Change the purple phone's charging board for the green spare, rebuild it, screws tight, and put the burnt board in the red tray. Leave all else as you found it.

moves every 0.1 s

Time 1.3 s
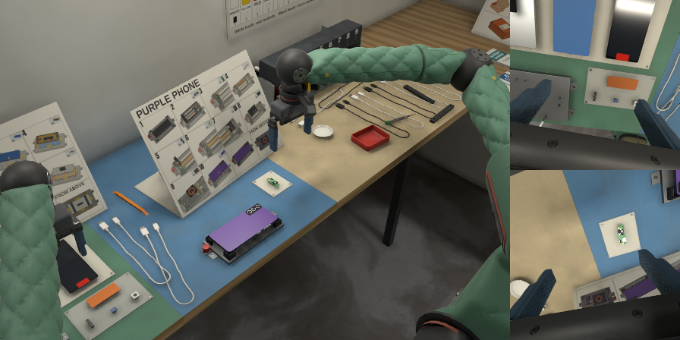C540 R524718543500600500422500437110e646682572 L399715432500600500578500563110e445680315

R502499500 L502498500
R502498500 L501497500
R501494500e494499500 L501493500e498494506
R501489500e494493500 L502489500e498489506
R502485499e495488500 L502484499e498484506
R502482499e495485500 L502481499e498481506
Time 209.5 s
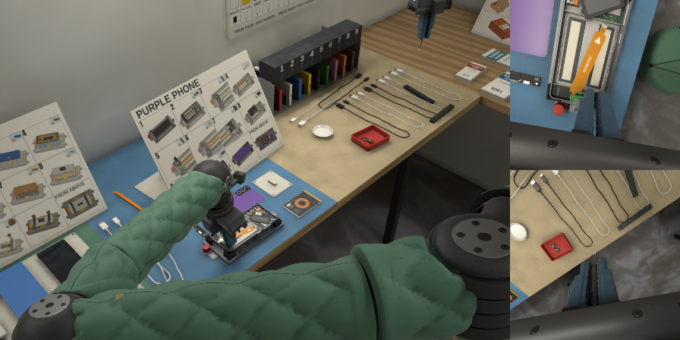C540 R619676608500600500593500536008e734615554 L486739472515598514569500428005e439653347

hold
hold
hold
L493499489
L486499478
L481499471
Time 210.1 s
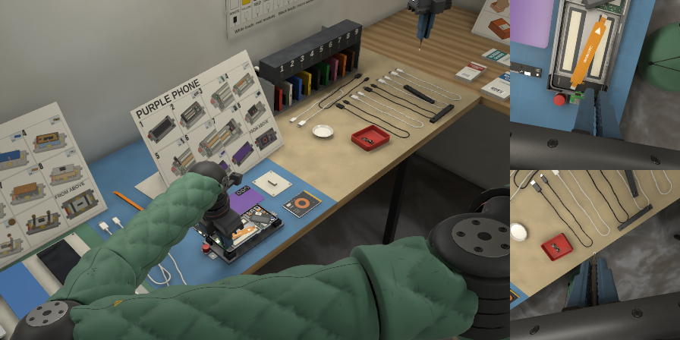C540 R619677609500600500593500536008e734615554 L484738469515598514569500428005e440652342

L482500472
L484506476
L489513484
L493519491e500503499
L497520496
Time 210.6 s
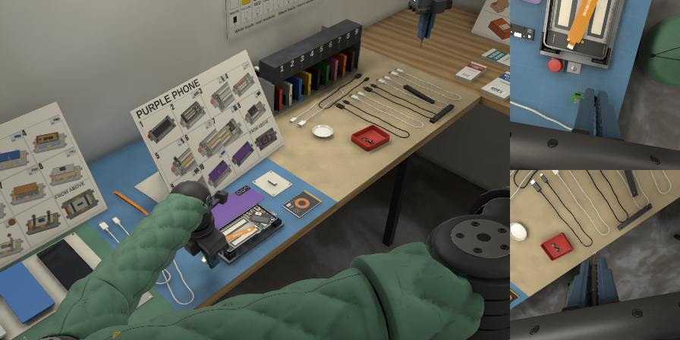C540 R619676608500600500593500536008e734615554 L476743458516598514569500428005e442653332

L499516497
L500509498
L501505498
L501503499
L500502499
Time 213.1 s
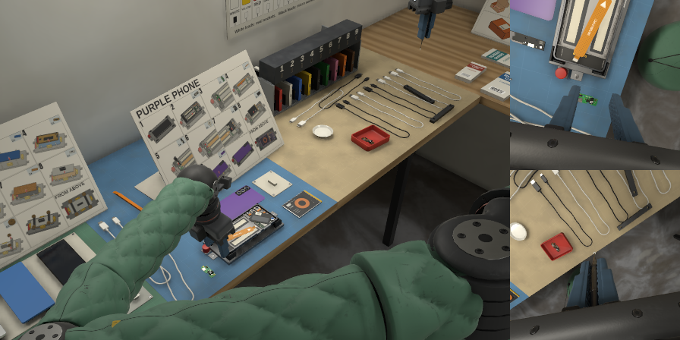C540 R619676608500600500593500536008e734615554 L480734463513598513575499434050e440650338

L531499541494483504500
L532502542494482504500
L531501540494482504500e499506571
L532500540494482503500e503504574
L530500537495483503500
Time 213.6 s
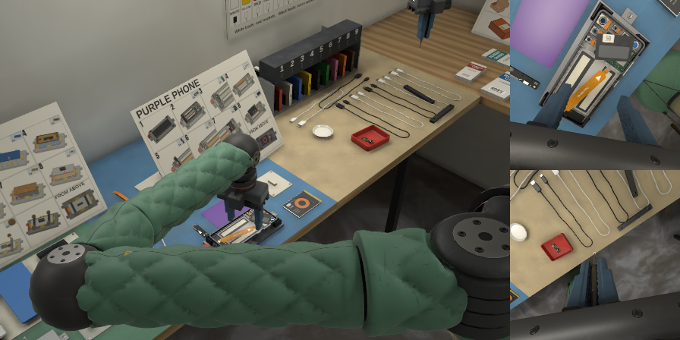C540 R619676608500600500593500536008e734615554 L496735485503600504592498461062e439652372

L524501531496486503500
L517500521497490502500
L508499509
hold
hold
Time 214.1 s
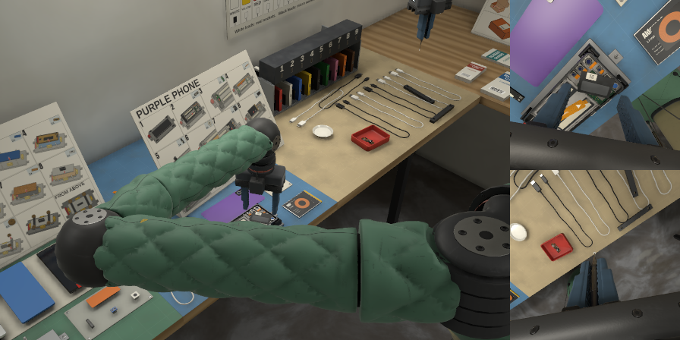C540 R619676608500600500593500536008e734615554 L503735495500600500597500475062e441654387

hold
hold
hold
hold
hold
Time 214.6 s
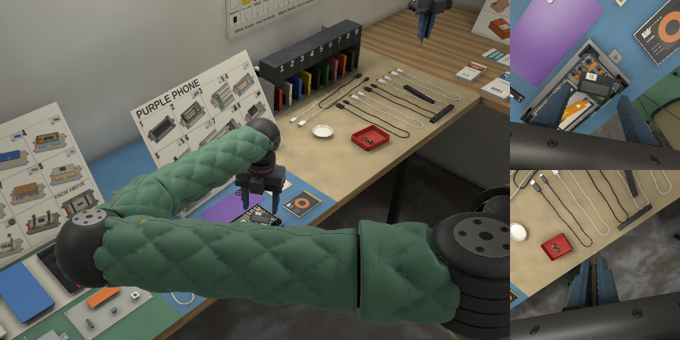C540 R619676608500600500593500536008e735615554 L503735495500600500597500475062e441654388

hold
hold
L499500499500491500478
L499501500500481500500
L498501500500472500500e501507503
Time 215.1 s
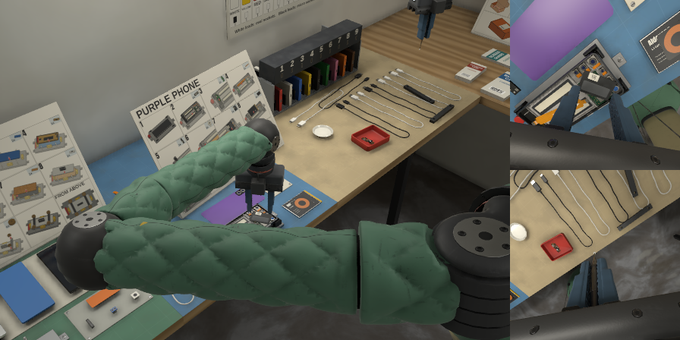C540 R619676608500600500593500536008e734615554 L503736495500600500600500492040e441655387

L498501500500468500500
L498502500500465500500e501506503
L498502499500465500500
L498502499500465500500
L498502499500466500500
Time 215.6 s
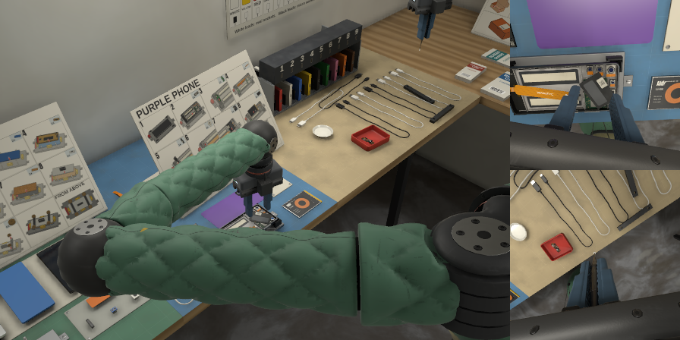C540 R619676608500600500593500536008e734615554 L502737495500600500588500547040e441658387

L498502500501466500500e502507504
L498502500501465500500
L498502500500465500500
L497502500500466500500
L498501500500473500500
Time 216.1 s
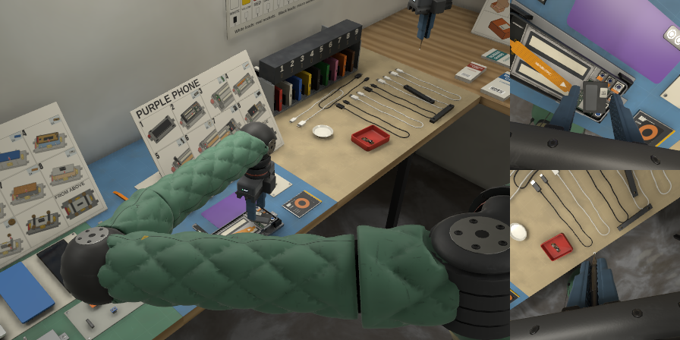C540 R619676608500600500593500536008e734615554 L500739496500600500540500592040e442662386

L499500499500480500500
L500499499500490500500
hold
hold
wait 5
L499501499502499505500e501498508
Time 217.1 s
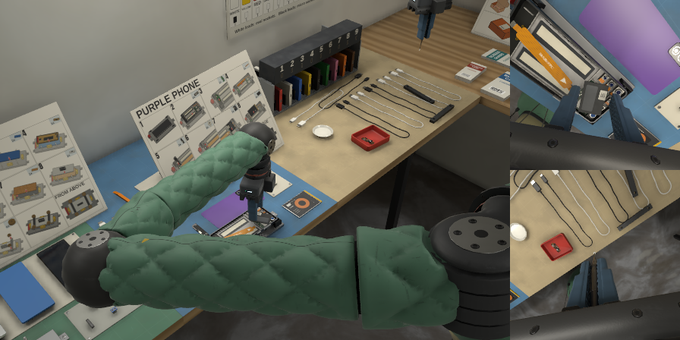C540 R619676608500600500593500536008e734615554 L500739496500600500528500596040e442663386

L499504499503499509500
L500504499503499509500
L500503498502500506500
L500502498501500503500
L499503498
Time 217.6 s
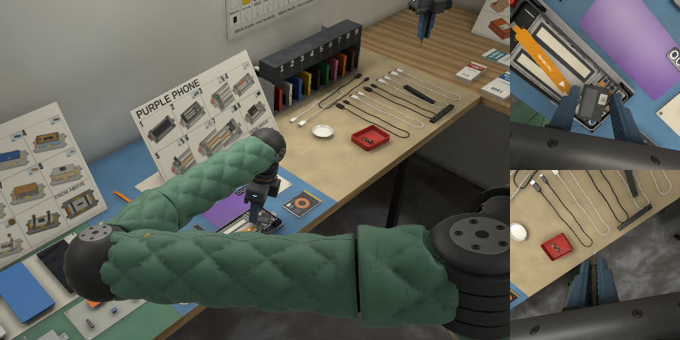C540 R619676608500600500593500536008e734615554 L500741496489599504527500596040e442663388

L500503499
L500503499
L500501499
hold
hold
L500500498500500500497
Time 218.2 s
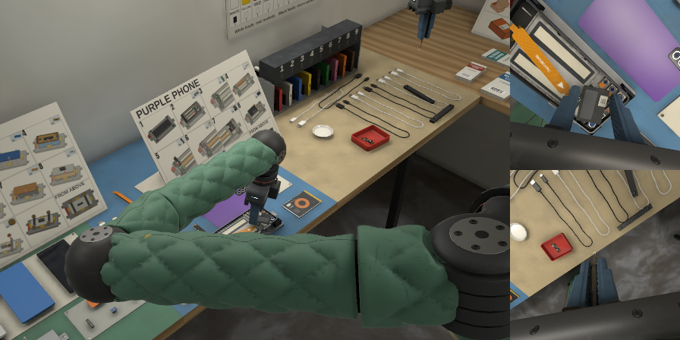C540 R619676608500600500593500536008e734615554 L500743496489599504527500596040e442663388

hold
L500499498
L500499498500500500497
hold
L500499499500500500497
hold
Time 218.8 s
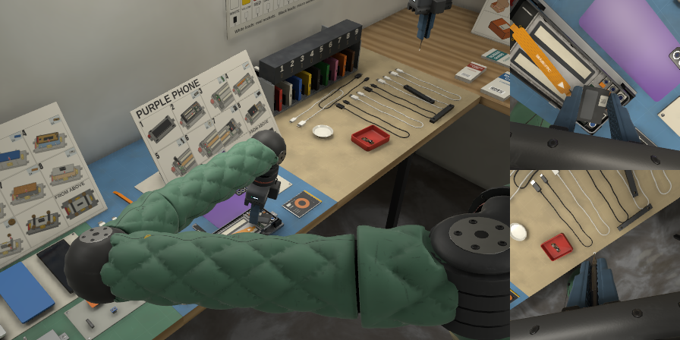C540 R619676608500600500593500536008e734615554 L500743496489599504527500596033e442663388

hold
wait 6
L500497498
L500494498
L499490499
L501488500
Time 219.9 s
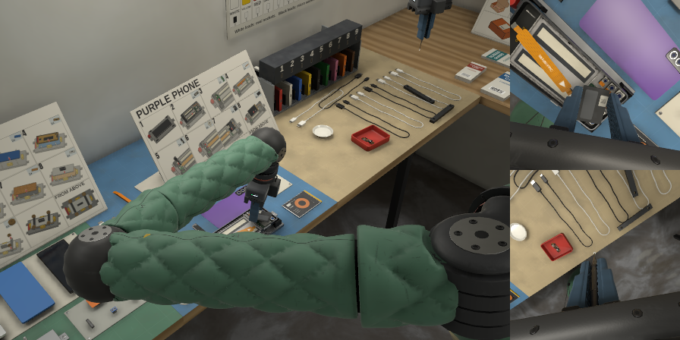C540 R619676608500600500593500536008e734615554 L500740496488599504527500596033e442663388

L507488506500502500500
L515490514500505500500e505497525
L524494524500509501500e509499538
L531497531500511501500e512502545
L534499534500512500500e516505549
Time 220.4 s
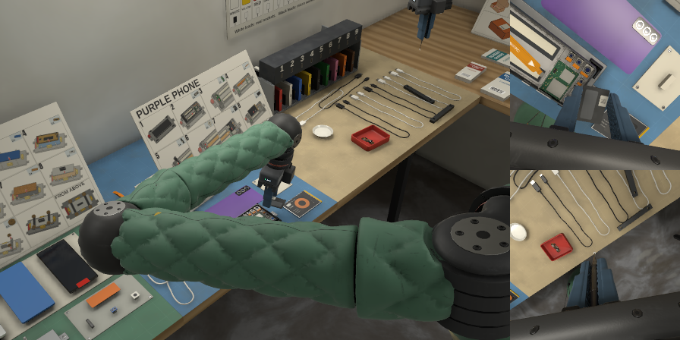C540 R619676608500600500593500536008e734615554 L511737507488599505539500592033e445661400

L534499534500512500500e518505549
L534499534500512500500e519505547
L534499533501512500500e521505546
L535499533501512500500e522504545
L534499533500512500500e524504545
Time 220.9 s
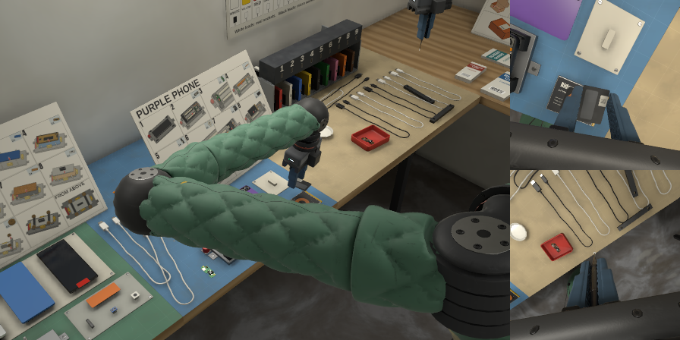C540 R619676608500600500593500536008e734615554 L529738525490599507558500581033e454662422

L534499535500512500500e526504545
L533500533501512500500e526504541
L529504528501510499500
L522509521501508499500
L511516511
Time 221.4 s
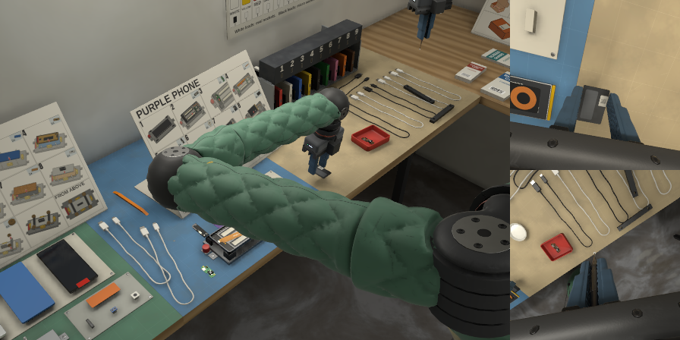C540 R619676608500600500593500536008e734615554 L543741540492599509572500570033e465664440

L504519503
L500513498500500500500
L500503498
hold
hold
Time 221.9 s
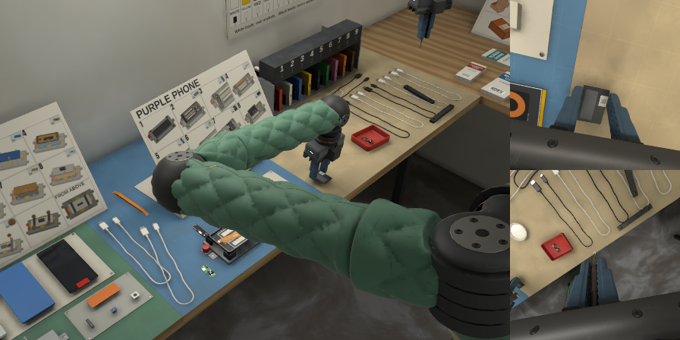C540 R619676608500600500593500536008e734615554 L544746541492599509572500570033e467668441

L500503499
L500507499
L500507499
L499504499
L499502498
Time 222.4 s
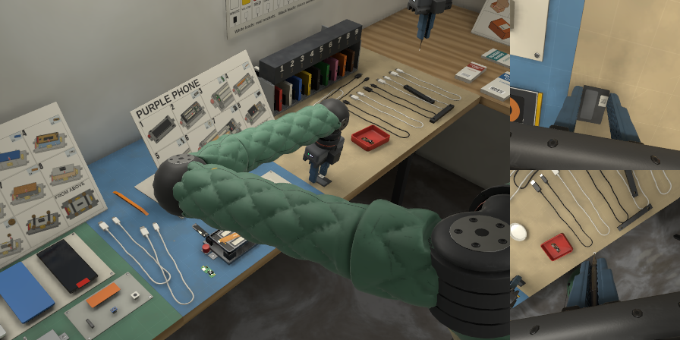C540 R619676608500600500593500536008e734615554 L543749541492599509572500570033e467670441

L500501498
hold
L500500499
hold
hold
L500499499
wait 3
L500499498500500500508
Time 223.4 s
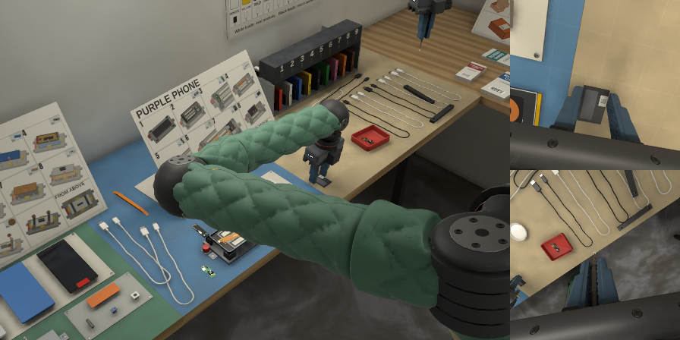C540 R619676608500600500593500536008e734615554 L544749541492599509572500570033e468670441

hold
hold
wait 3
L500496499
L500490499
L500480499
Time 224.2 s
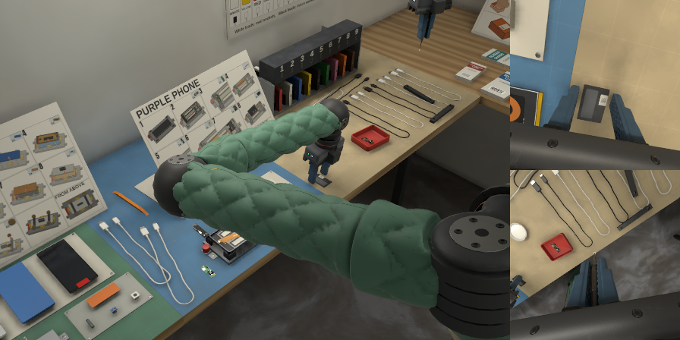C540 R619676608500600500593500536008e734615554 L544748541492599509572500570041e467669441

L499470497
L495467492500504500487
L485472483499515501500e486482486
L476482472498526500500e480481476
L468492463498533500500e474485463
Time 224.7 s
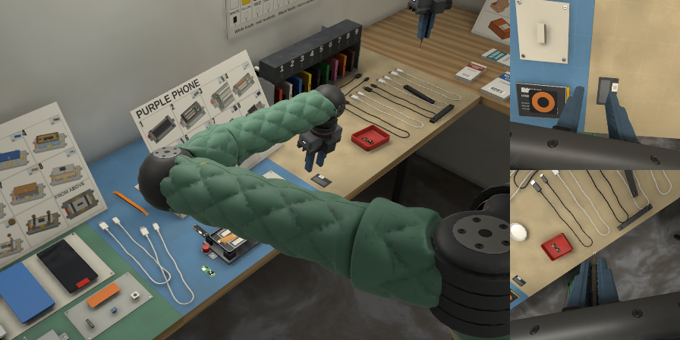C540 R619676608500600500593500536008e734615554 L538735535493599509584501554028e461661434

L464498458497537500500e474489458
L462500457497538501500e477490458
L463499458497538501500e479491457
L463500457496539501500e480491455
L462501456496539500500e482491454
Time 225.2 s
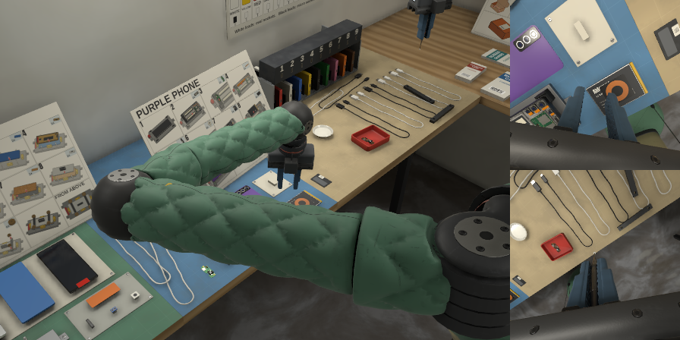C540 R619676608500600500593500536008e735615554 L519735514497600507599503490028e447654410

L462500457496538500500e485488457
L463500457497538501500
L463499457497538501500
L464501458497536501500
L467501463497533501500
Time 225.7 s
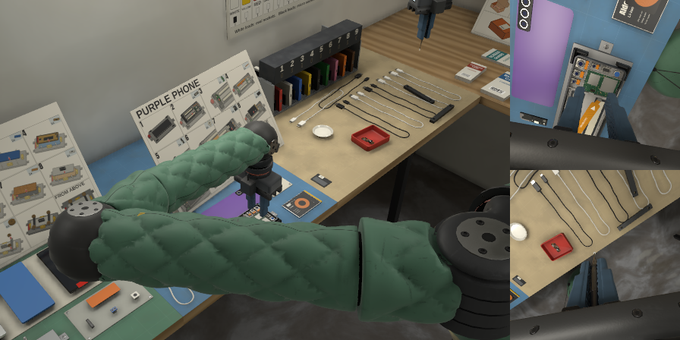C540 R619676608500600500593500536008e735615554 L500736492500600503571502430028e440648384

L472503468497526500500e496496471
L478507475498514500500e498498480
L484508483
L492505492
hold
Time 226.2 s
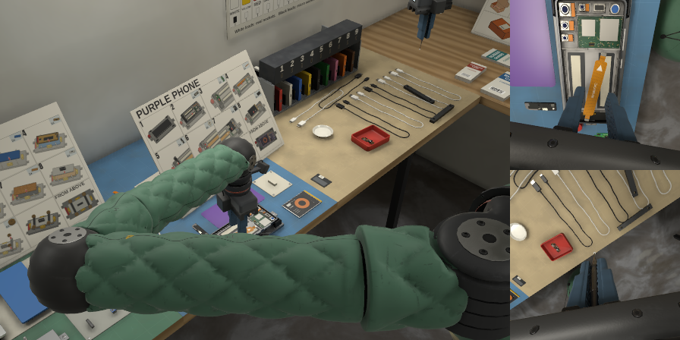C540 R619676608500600500593500536008e734615554 L489739481500600500552500415028e438647371

L500499499
hold
hold
hold
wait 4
L498504498500500500495
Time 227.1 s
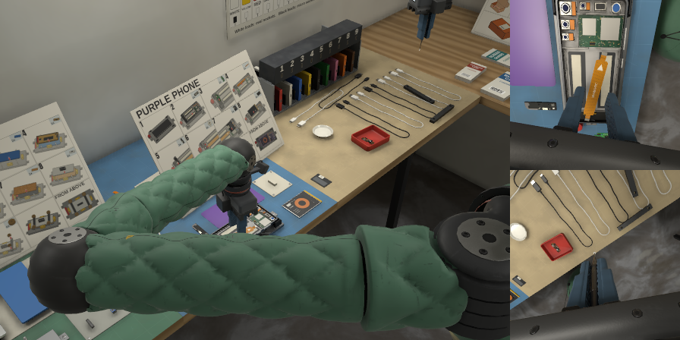C540 R619676608500600500593500536008e734615554 L489739481500600500553500415028e438647371

L497510497
L497510497
L499506498
L500503499
L501503499
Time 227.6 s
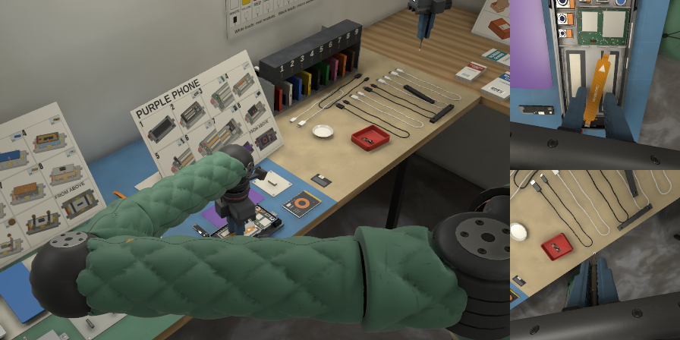C540 R619676608500600500593500536008e734615554 L488743481500600500553500415023e438649371

L500502498
hold
hold
L500499499500501500497
hold
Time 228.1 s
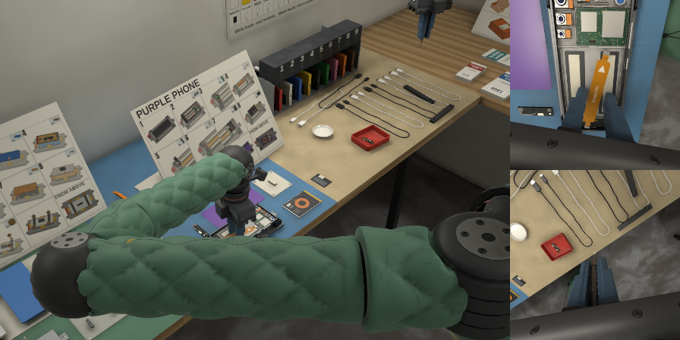C540 R619676608500600500593500536008e734615554 L488744481500600500552500415023e438650371

hold
L500499498501500500497
hold
L500499498500500500497
hold
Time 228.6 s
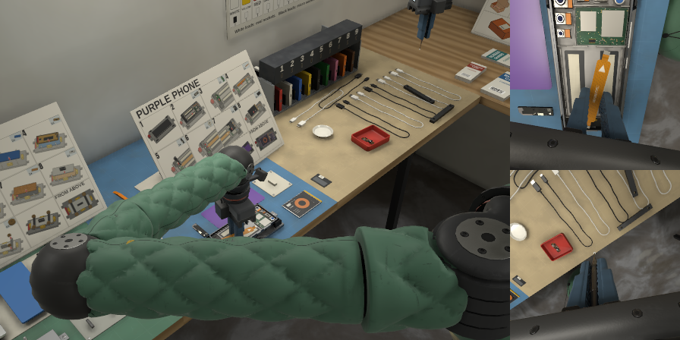C540 R619676608500600500593500536008e734615554 L488744481500600500552500415015e438650371

L500499499500500500497
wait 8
L500498499
L500496499
L500495499
L500494498
L500492498
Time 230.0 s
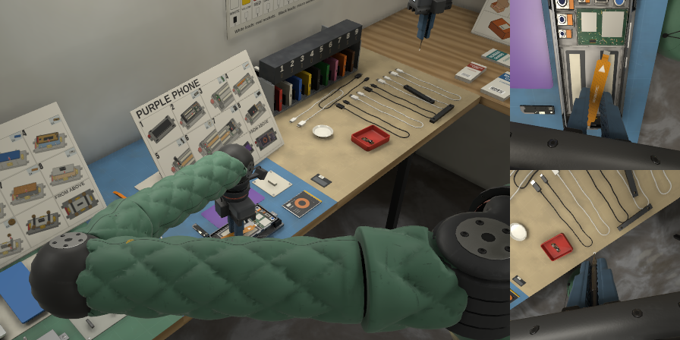C540 R619676608500600500593500536008e734615554 L488742481500600500552500415015e438649371

L500491499
L500494499
hold
hold
L503499503501495499500
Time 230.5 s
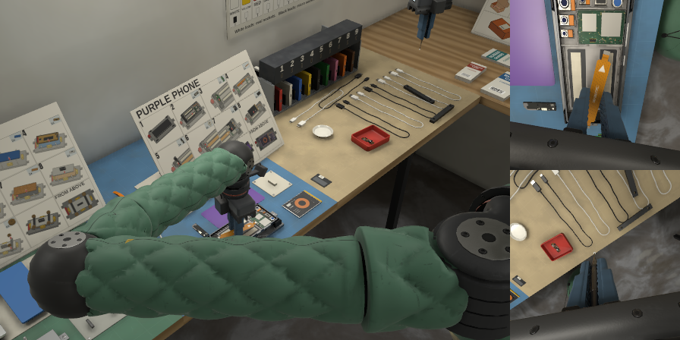C540 R619676608500600500593500536008e734615554 L488740481500600500552500415015e438648370

L507500507502490497500
L509500510503487496500e501506510
L509500510504487496500e501505509
L507500508503490497500
L505502504502494498500
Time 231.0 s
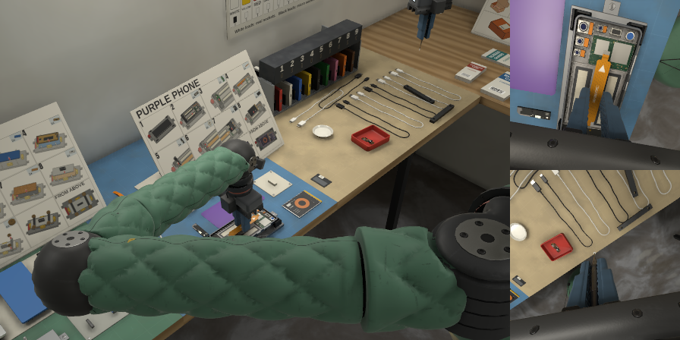C540 R619676608500600500593500536008e734615554 L493741486505600505568500427015e439650372

L502503501
L501505499501499499500
L500505498
L499504498
hold
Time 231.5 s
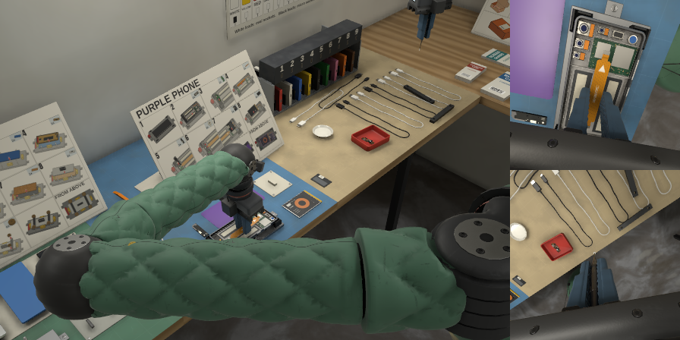C540 R619676608500600500593500536008e734615554 L493744486507600507569500428015e439652372

hold
L500499499500500500507
hold
hold
hold
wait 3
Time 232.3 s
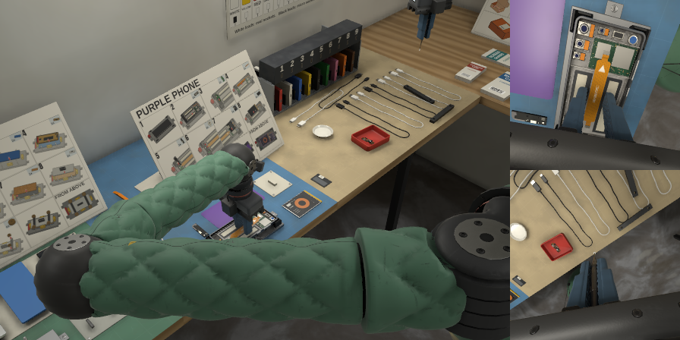C540 R619676608500600500593500536008e734615554 L493743486507600506569500428022e439652372

L500496499
L500491499
L500484498
L499480496
L494482487501500499500
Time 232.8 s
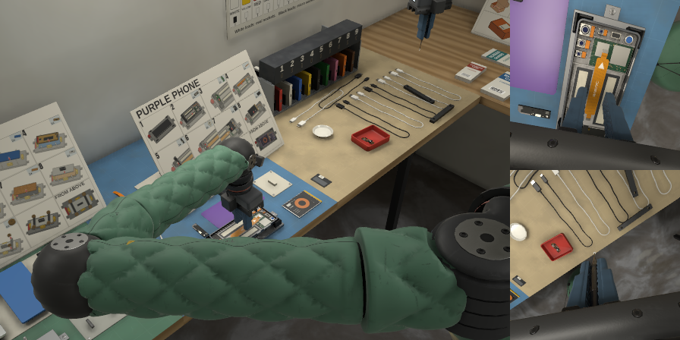C540 R619676608500600500593500536008e734615554 L493738486506600506569500428022e438650371

L488487477502500498500
L481494465504500496500e500497456
L477499457505500495500
L474503453505500495500
L475506455504500496500
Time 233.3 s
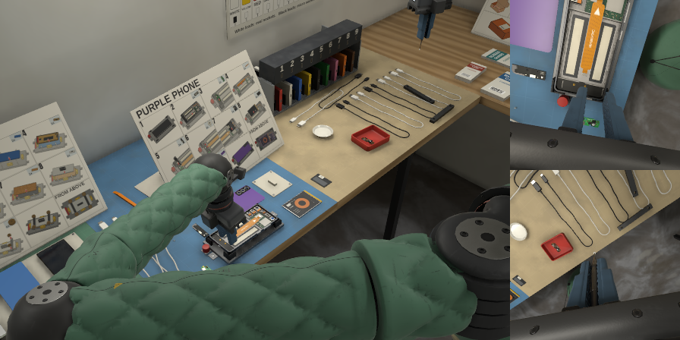C540 R619676608500600500593500536008e734615554 L483736469513598513569500428022e439649345

L479510464
L483512473501500499500
L491508486
hold
L500499499
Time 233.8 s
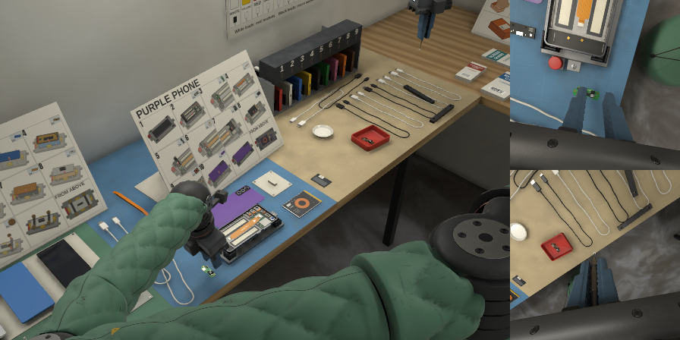C540 R619676608500600500593500536008e734615554 L476740457515598515569500428022e442650331

hold
hold
hold
hold
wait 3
L500509499500500500490e498502510
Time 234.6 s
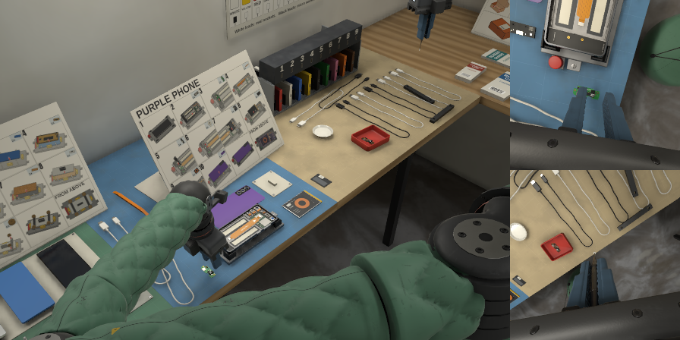C540 R619676608500600500593500536008e734615554 L476740457515598515569500428022e442650330

L500517499e498505512
L500517499e498505512
L501511499e498504508
L501507499500500500500e499506509
L501505498
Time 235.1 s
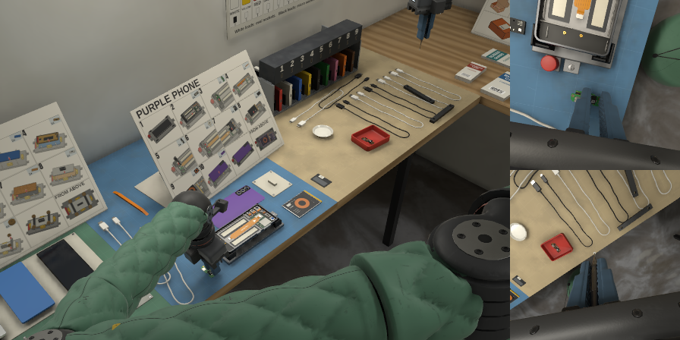C540 R619676608500600500593500536008e734615554 L476747457515598515569500428012e441652333

L500503498
hold
hold
L500499500500500500488
hold
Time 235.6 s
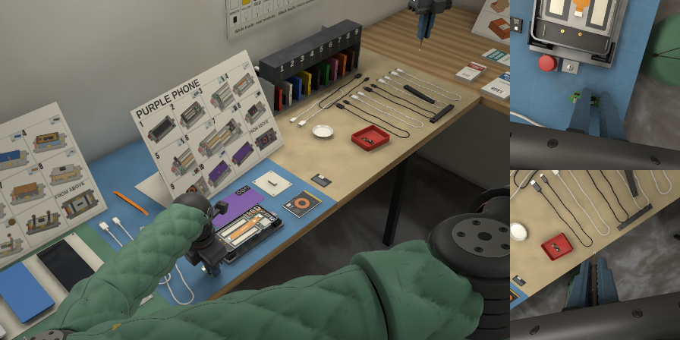C540 R619676608500600500593500536008e734615554 L476748457515598514569500428012e441652333

hold
L499499499
hold
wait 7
L500497499
L500494499
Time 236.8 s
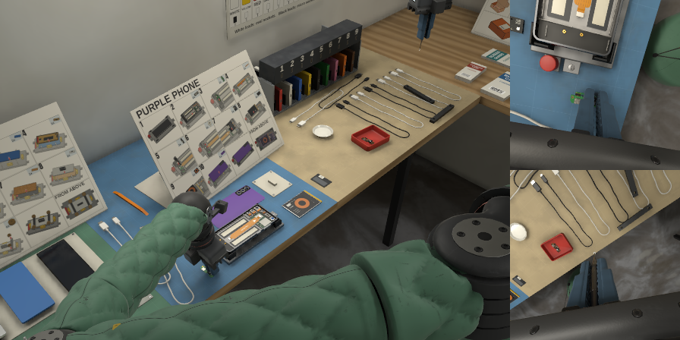C540 R619676608500600500593500536008e734615554 L476748458515598514569500428005e441652333

L501488499
L501483498
L501476499
L502471501
L507476510
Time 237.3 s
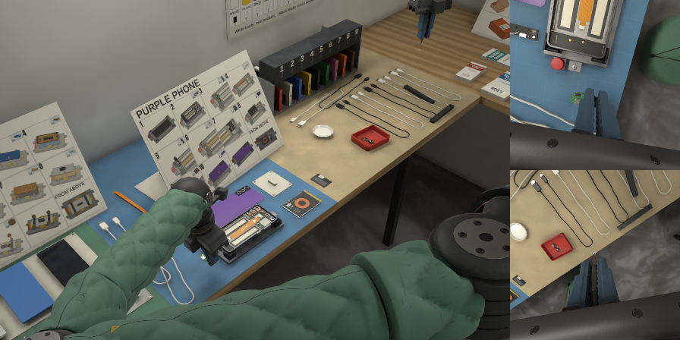C540 R619676608500600500593500536008e734615554 L476737458515598515569500428005e442649331

L513486518e494496528
L518495525
L519499527
L516502522
L512504516
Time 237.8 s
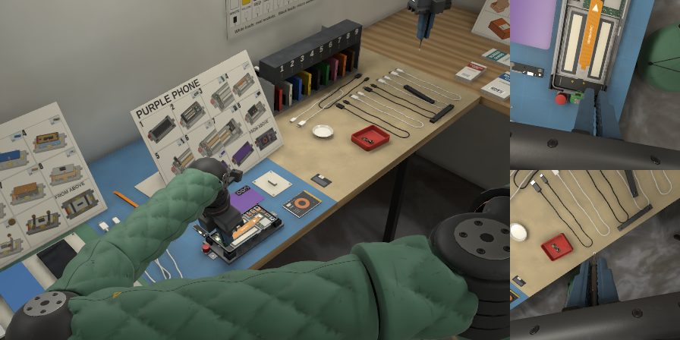C540 R619677609500600500593500536008e734615554 L484736470515598514569500428005e439649345

L506508507
L503509501
L500506498
L500502499
hold
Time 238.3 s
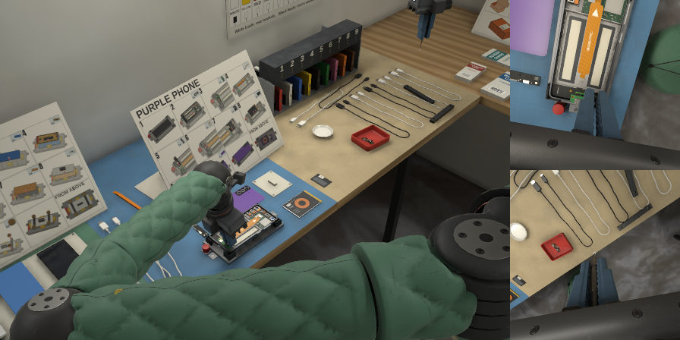C540 R619676608500600500593500536008e734615554 L486739472515598514569500428005e439651348

hold
hold
hold
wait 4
L500502499
L500505499
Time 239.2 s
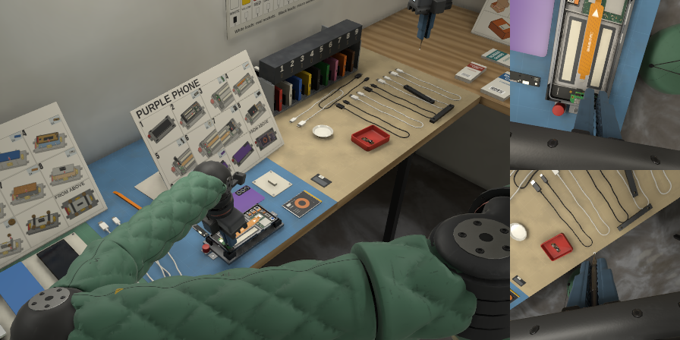C540 R619676608500600500593500536008e734615554 L486740472515598514569500428005e439651348

L500505499
L500503499
L500502499
L500502498
L500502498
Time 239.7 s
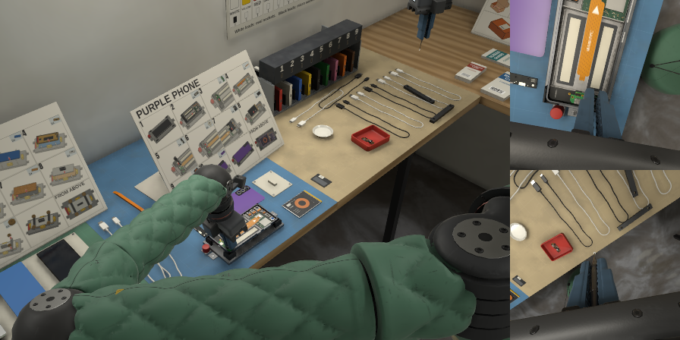C540 R619676608500600500593500536008e734615554 L486742472515598514569500428005e439652349

L500502499
L500502499
hold
hold
hold
hold
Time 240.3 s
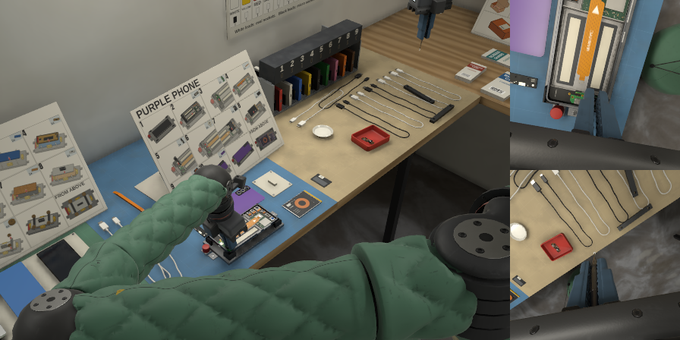C540 R619676608500600500593500536008e734615554 L486742472515598514569500428005e439652349

L501501499
hold
L501501498
hold
L500501498
hold
L499501498
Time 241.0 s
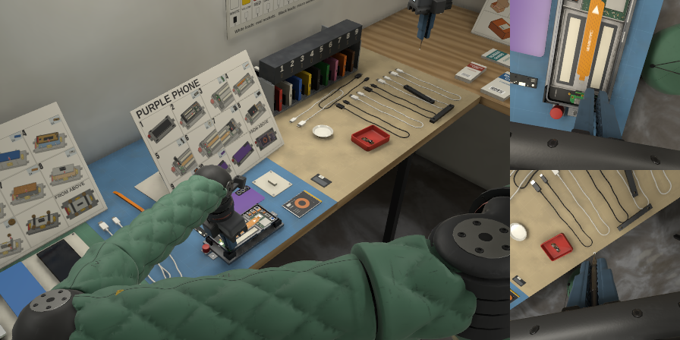C540 R619676608500600500593500536008e734615554 L486742472515598515569500428005e439652349

L499501499
L499501500
L500501500
L501501500
Le499499507
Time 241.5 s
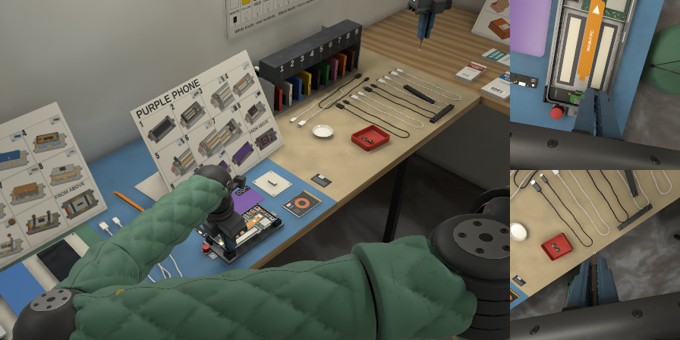C540 R619676608500600500593500536008e734615554 L486742472515598514569500428005e439653349

L502501499
L502501498
L501501497
L501501498
L500502499
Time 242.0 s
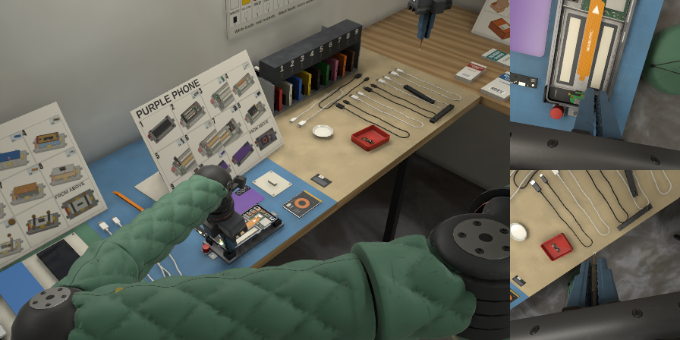C540 R619676608500600500593500536008e734615554 L486742472515598514569500428005e439652349

hold
hold
hold
L500500499
L500498499
hold
